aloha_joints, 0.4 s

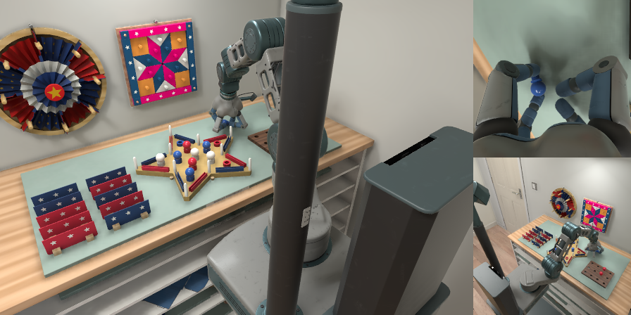R joints 40 -29 30 99 5 33 -128, 660 -218 22, 28 -12 -95, -37 90 -22, 43, tips 0 -42 159, 20 0 125, 0 21 124, -34 0 157. Torso joints 555. Base. Camera -294 425 630, 68 -49 -55, -59 -81 -1
[0.690, -0.503, 0.526, 1.735, 0.079, 0.574, -2.226, 0.27, 0.000, -0.042, 0.159, 0.020, 0.000, 0.125, 0.000, 0.021, 0.124, -0.034, 0.000, 0.157, 0.555, 0.000, 0.000, 0.000]

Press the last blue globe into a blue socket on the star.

[0.688, -0.503, 0.530, 1.732, 0.080, 0.575, -2.226, 0.31, 0.000, -0.049, 0.159, 0.020, 0.000, 0.125, 0.000, 0.020, 0.124, -0.037, 0.000, 0.157, 0.555, 0.000, 0.000, 0.000]
